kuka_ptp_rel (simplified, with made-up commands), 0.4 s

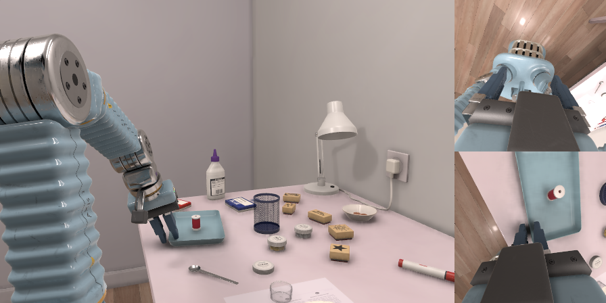R joints 100 -25 55 120 -11 39 -1, 338 -507 689, 11 -41 -90, -58 -76 28, 17. L joints -63 16 -10 73 -10 108 51, 313 -13 920, 0 0 -100, 0 -100 0, 94. Torso joints 235. Camera -321 -80 1010, 72 -67 -18, -68 -73 -2

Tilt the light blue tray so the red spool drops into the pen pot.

R: PTP_REL {A1 0.01, A2 0.11, A3 -0.10, A4 -0.04, A5 -0.06, A6 0.05, A7 -0.12}
R: GRIP(0.2)
